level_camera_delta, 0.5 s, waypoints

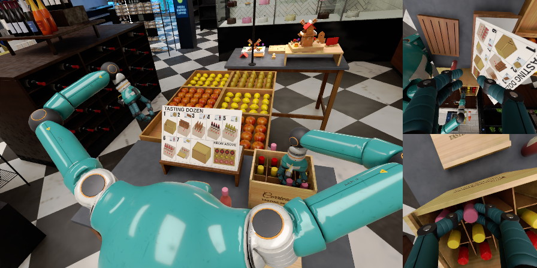R 285 707 540, 0 100 0, -85 0 53, 16, tips 0 -18 144, 12 15 146, -12 16 146. L -290 475 778, 47 87 -15, 31 -1 95, 26, tips 0 22 146, 12 -21 147, -12 -21 147. Base. Camera 902, -7 61 79, 99 11 0

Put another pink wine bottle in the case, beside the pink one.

R500504500500500500485t500524488i500481492m500479491 L500500500500500500501t500500500i500500500m500500500
